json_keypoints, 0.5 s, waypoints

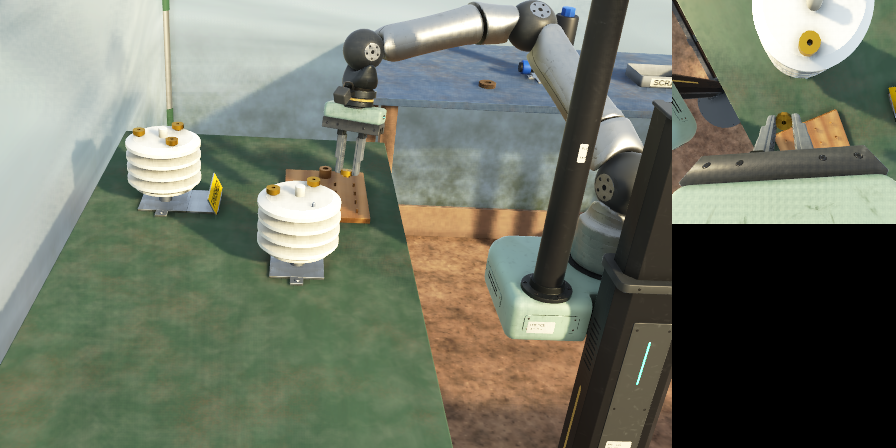R 161 499 150, -22 8 -97, 33 95 0, 22. Base. Camera -1235 608 774, 88 -6 -47, -3 -100 6
{"arm": {"points": [187.3, 489.9, 266.7, 153.9, 479.1, 150.0, 167.7, 519.0, 150.0]}, "base": [0.0, 0.0, 0.000]}

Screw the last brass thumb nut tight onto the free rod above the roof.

{"arm": {"points": [50.0, 549.6, 320.1, 47.3, 538.0, 200.3, 40.7, 557.3, 200.3]}, "base": [-0.1, 0.0, 0.000]}
